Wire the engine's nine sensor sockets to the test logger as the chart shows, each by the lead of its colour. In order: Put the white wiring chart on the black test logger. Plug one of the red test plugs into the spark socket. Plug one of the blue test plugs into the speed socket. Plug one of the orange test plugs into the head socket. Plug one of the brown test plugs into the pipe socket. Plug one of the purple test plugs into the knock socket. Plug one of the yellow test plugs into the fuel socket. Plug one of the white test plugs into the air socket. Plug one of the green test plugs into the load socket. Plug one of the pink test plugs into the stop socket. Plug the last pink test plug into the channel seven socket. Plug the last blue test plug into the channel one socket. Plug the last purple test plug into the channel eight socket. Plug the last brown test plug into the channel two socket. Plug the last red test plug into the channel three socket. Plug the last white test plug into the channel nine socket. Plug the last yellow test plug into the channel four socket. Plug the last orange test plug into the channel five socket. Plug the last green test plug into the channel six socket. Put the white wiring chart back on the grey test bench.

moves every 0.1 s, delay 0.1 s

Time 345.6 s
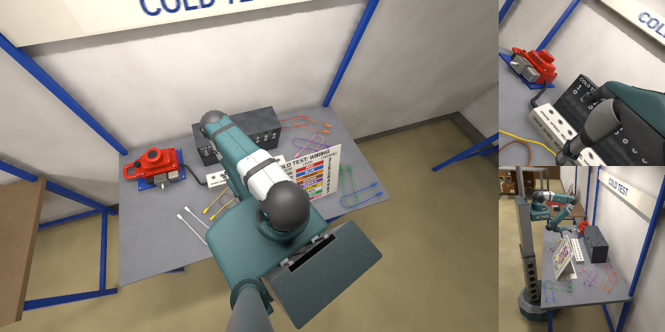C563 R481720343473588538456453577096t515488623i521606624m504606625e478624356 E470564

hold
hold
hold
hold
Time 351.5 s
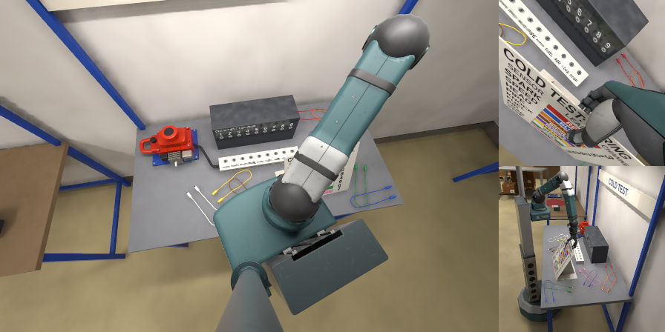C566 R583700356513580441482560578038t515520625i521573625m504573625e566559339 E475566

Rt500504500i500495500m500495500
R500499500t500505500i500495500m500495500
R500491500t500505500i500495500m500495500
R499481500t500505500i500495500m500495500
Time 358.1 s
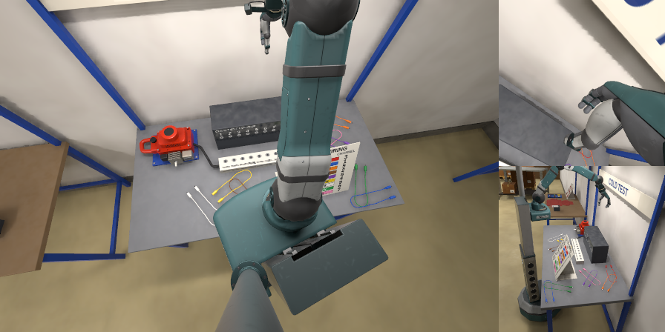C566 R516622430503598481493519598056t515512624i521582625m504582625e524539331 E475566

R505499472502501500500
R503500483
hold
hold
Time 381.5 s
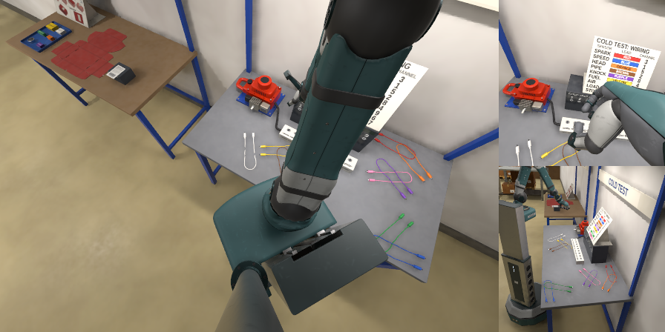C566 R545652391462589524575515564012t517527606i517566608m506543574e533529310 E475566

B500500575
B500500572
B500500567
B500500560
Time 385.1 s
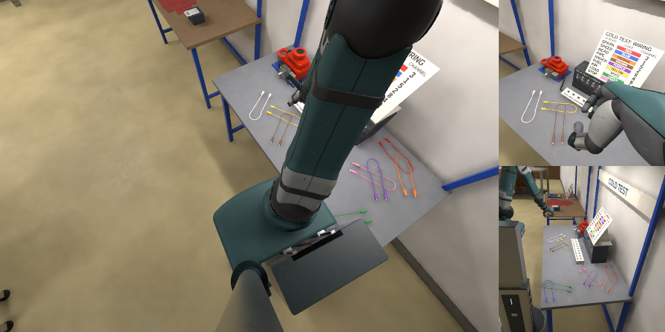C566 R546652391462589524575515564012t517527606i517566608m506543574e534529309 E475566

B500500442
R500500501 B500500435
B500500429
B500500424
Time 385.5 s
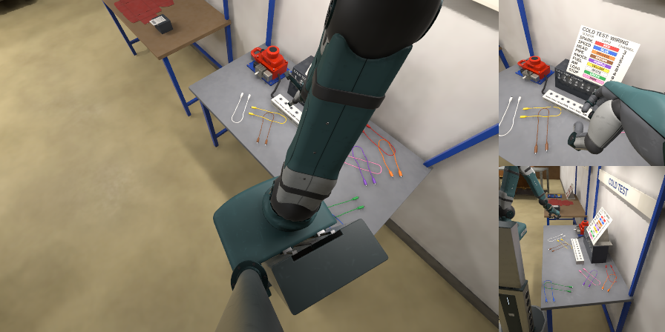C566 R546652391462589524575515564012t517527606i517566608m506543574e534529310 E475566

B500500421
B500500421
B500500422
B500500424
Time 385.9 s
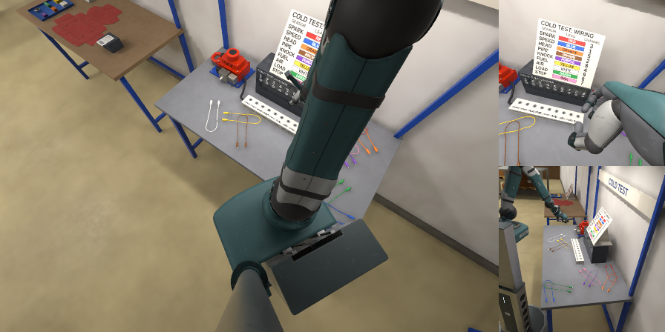C566 R546652391462589524575515564012t517527606i517566608m506543574e534529310 E475566

R501500499 B500500428
B500500435
R500500500 B500500443
B500500452
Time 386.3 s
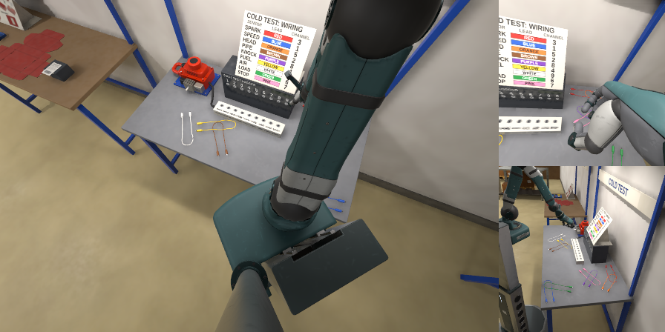C566 R546652391462589524575515564012t517527606i517566608m506543574e533529310 E475566

B500500462
R500500500 B500500473
B500500484
R499500500
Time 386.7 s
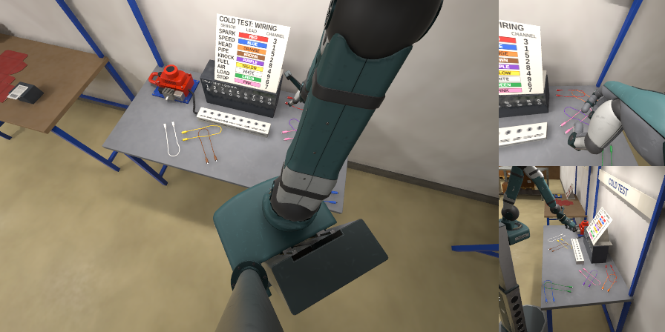C566 R546652391462589524575515564012t517527606i517566608m506543574e533529310 E475566

hold
hold
hold
hold
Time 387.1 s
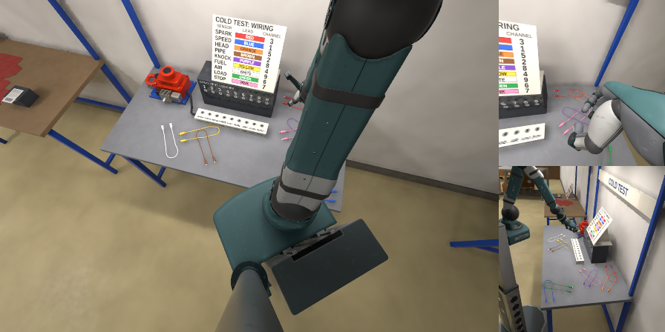C566 R545652391462589524575515564012t517527606i517566608m506543574e533529310 E475566

R500502500
R500506500e500506500
R500512500e500513499
R500517500e499518498
R500521500e500521500
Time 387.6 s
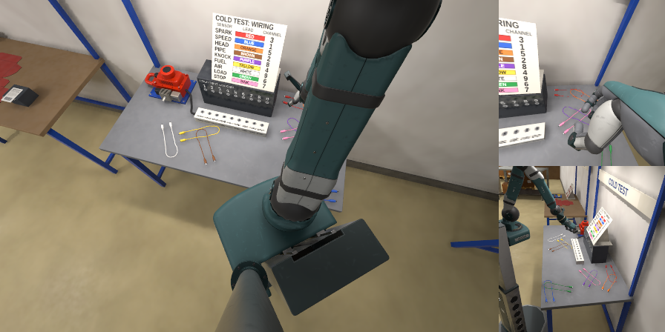C566 R545652391462589524575515564012t517527606i517566608m506543574e534529310 E475566

R500525500e501523504
R500526500e501523505
R501523500e501522503
R501521500e500521501
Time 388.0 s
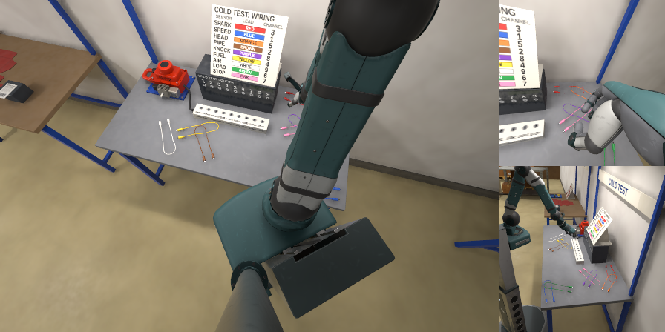C566 R545653391462589524575515564012t517527606i517566608m506543574e534529311 E475566

R500521500e500521501
R500520500e500521499
R500520500e500521499
R500520500e500520499
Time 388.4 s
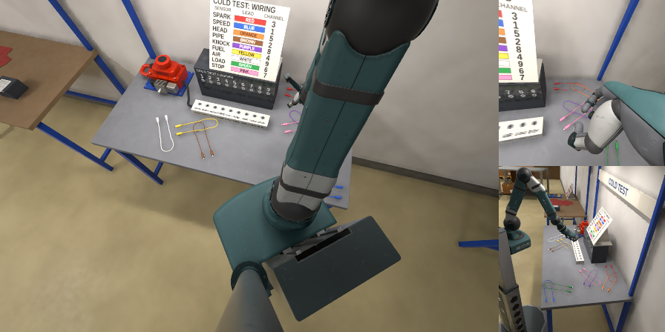C566 R546654391462589524575515564012t517527606i517566608m506543574e534530312 E475566

R500520500e500520500
R500520500e500520499
R500520500e500521499
R500521500e500521499
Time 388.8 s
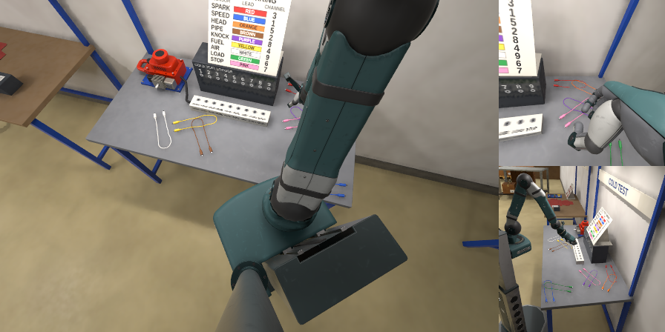C566 R546654391462589524575515564012t517527606i517566608m506543574e534530312 E475566

R500522500e500522501
R500521500e500521500
R500520500e500521499
R500521500e500521500
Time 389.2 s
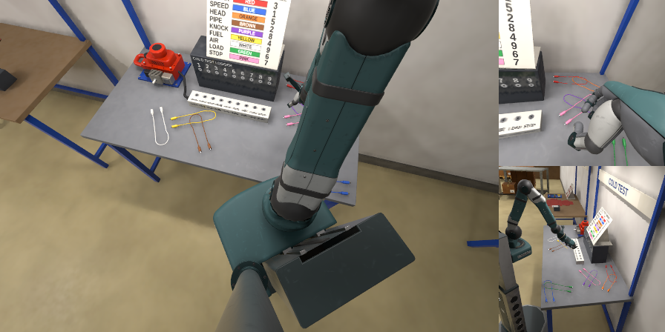C566 R546654391462589524575515564012t517527606i517566608m506543574e534530312 E475566

R500521500e500521501
R500520500e500520499
R500517500e499519496
R500513500e498517494
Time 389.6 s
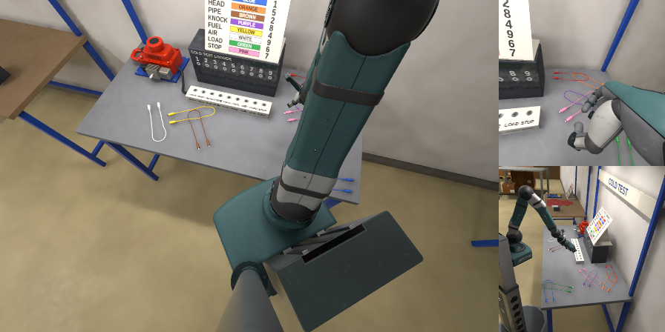C566 R545653391462589524575515564012t517527606i517566608m506543574e534530311 E475566

R500507500e499510496
hold
hold
hold
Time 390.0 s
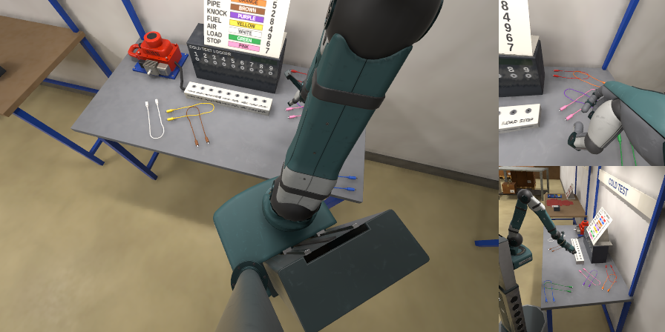C566 R546651391462589524575515564012t517527606i517566608m506543574e533529310 E475566

hold
E501499
E508486
E523463
E537440
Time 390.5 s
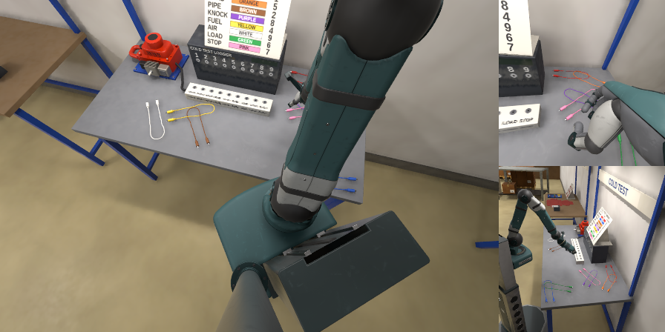C565 R547652391462589525576515564012t517527606i517566608m506543574e534529309 E475565

E541433
E531449
hold
hold
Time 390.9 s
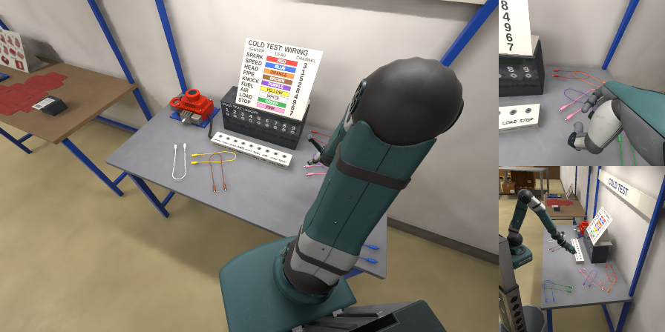C551 R569656378466589530584515552012t517527606i517566608m506543574e544533299 E484551

hold
hold
hold
hold
R503503507t500497500i500503500
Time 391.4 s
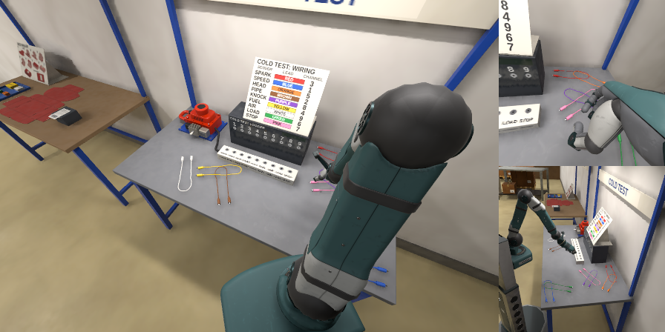C548 R572656375467589531586515550012t517527606i517566608m506543574e546533297 E485549

R506507515501500500500
R510512525501500499500
R513515534502499499500
R517519542502499499500
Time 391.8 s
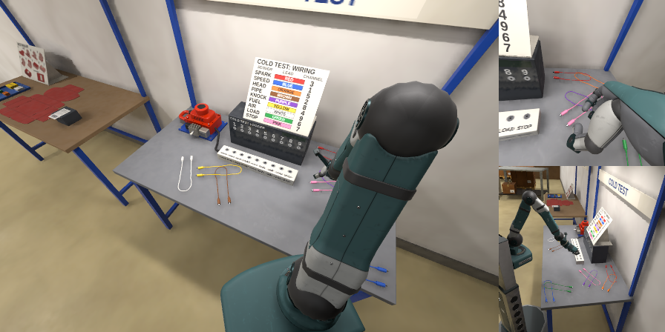C548 R575660383467589531585514550017t517525606i517569608m506543574e549536304 E485549

R519522548503499499500
R521523551503500499500
R521523552503500498500
R521523551503499498500
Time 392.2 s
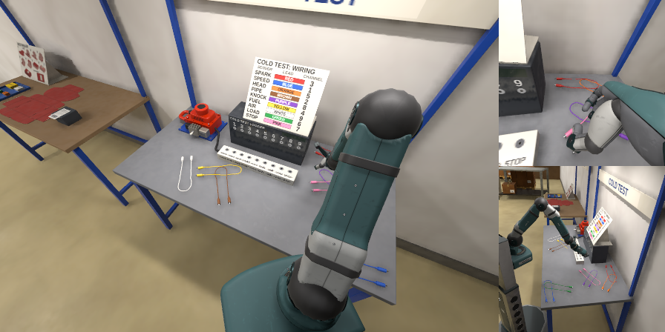C548 R582668401468589533585511551017t517525606i517569608m506543574e556547321 E485549

R521523551504500498500
R522523552504500498500
R522523552503500498500
R522523552503500498500
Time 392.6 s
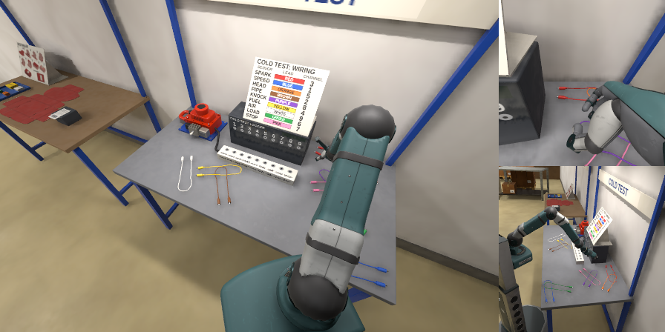C549 R592679427469588537585507553017t517525606i517569608m506543574e562563335 E485549

R522523552504500498500
R522523551504500498500
R520523547504500499500
R514526532
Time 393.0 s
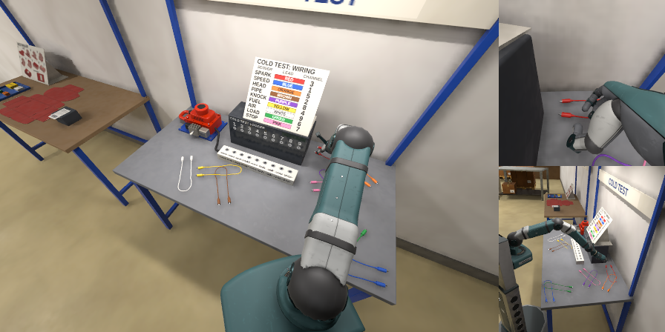C549 R601689449471587540584504554017t517525606i517569608m506543574e566585346 E485549

R508528516502500499500
R504525505
R502520501
R501511500
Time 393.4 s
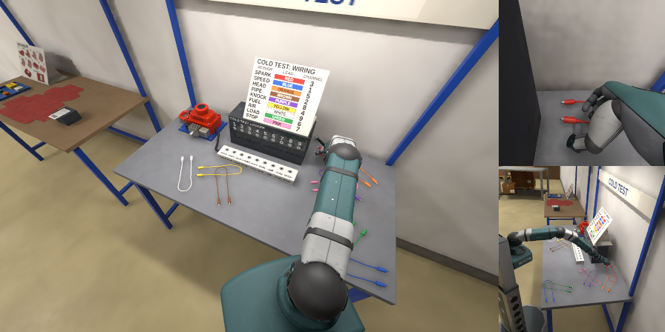C548 R603700456471587541584502554017t517525606i517569608m506543574e568603350 E485549

hold
hold
hold
hold
R500501502
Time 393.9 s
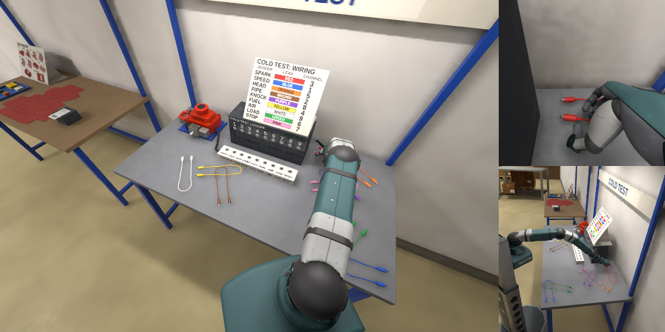C548 R603702456472586542584502554017t517525606i517569608m506543574e568606351 E485549

R500503504
R500504504
R501503505
R501503505
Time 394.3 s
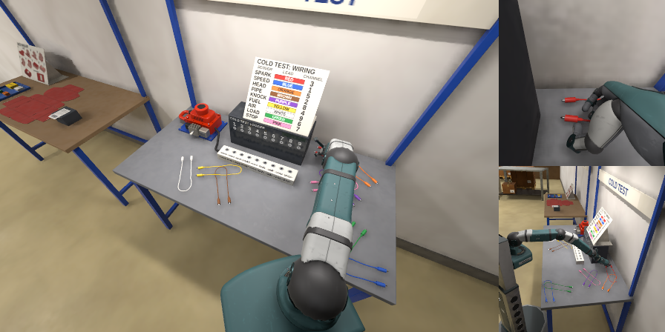C549 R604703457471586541584502554017t517525606i517569608m506543574e568608351 E485549

R500503505
R500503505
R500504504500500500500
R500505503
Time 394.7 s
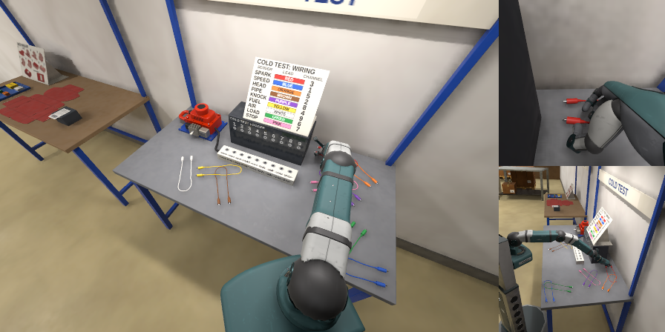C548 R604705459471586541584502554017t517525606i517569608m506543574e568612351 E485549

R501504504
R501504504
R501504504
R500504504
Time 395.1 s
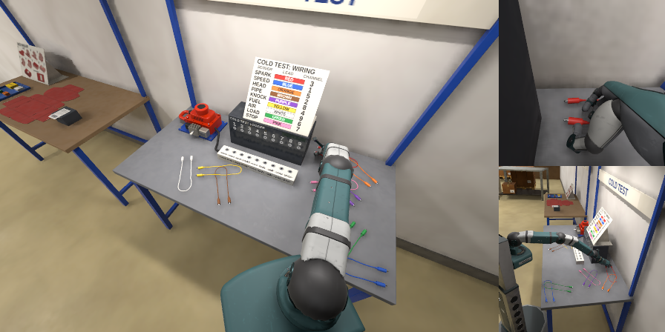C548 R604706461471586541584502554017t517525606i517569608m506543574e567617351 E485549

R500505503
R500505501
R500506500
R500505501
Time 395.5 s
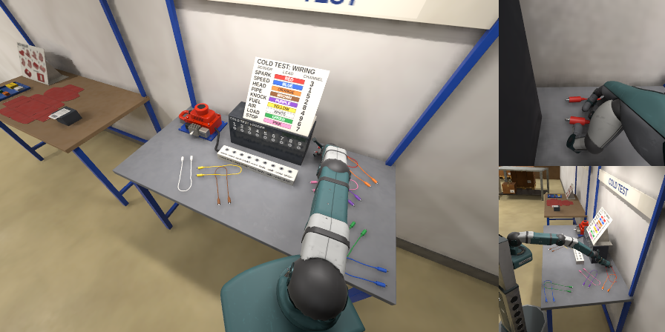C548 R604709462471586541584502554017t517525606i517569608m506543574e567621351 E485549

R500505501
R500505500
R500504500
R500503500
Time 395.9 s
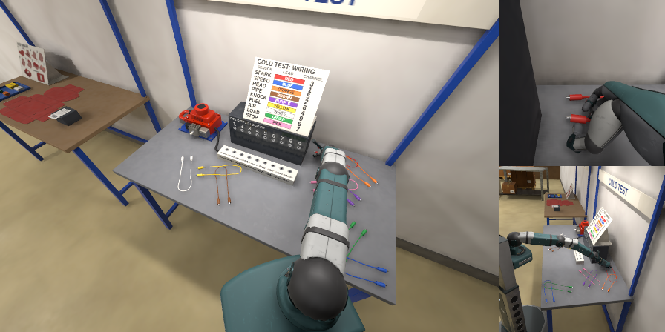C548 R604711462471586541584502554017t517525606i517569608m506543574e567624351 E485549

R500503500
R500503500
R500503500
R500503500
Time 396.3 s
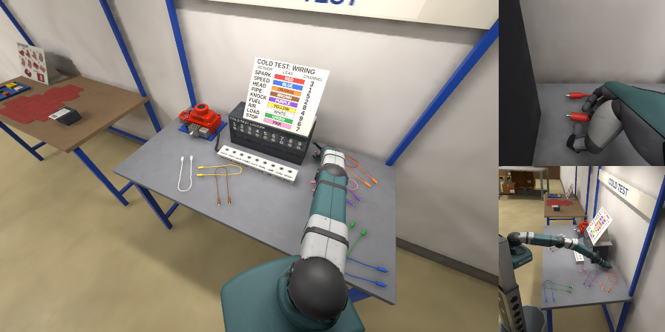C548 R604712462471586541584502554017t517525606i517569608m506543574e567626351 E485549

R500504500
R500505500
R500500500500500500500i499501501
hold
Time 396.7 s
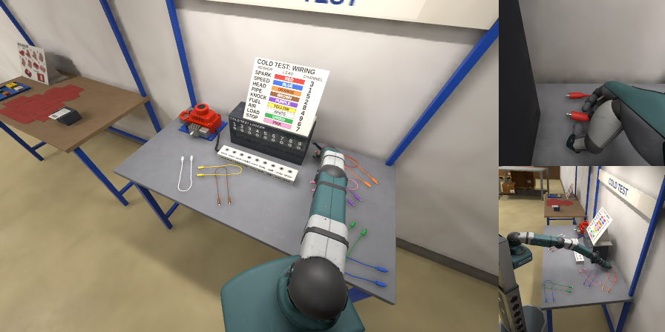C548 R604712463471586542584502554016t517525606i518568607m506543574e567627351 E485549

hold
hold
R499501500
hold
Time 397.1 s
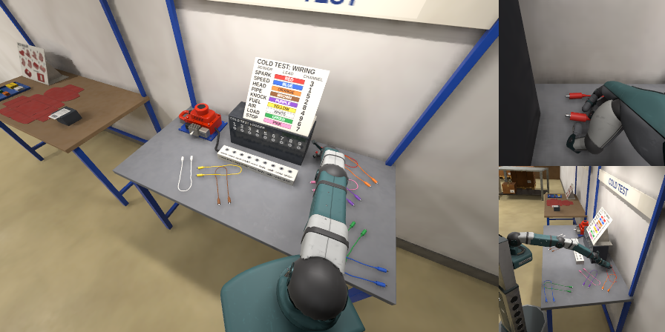C548 R604712463471586542584502554017t517525606i517569608m506543574e567627350 E485549

Rt500501500i500499500
Rt500505500i500495500
R499501499
Ri500495500
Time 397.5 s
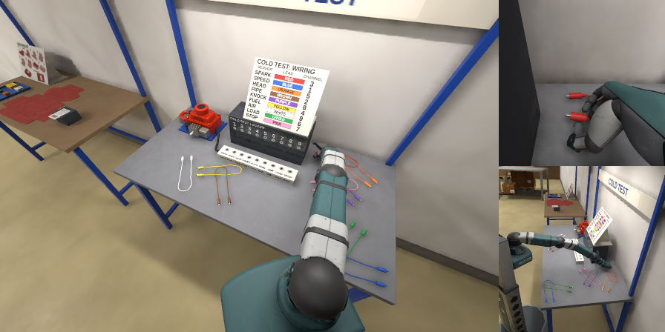C548 R604712462471586542584502554013t517527606i517567608m506543574e567626350 E485549

R499501500t500502500i500495500
hold
Rt500497500i501495500
Ri501495500
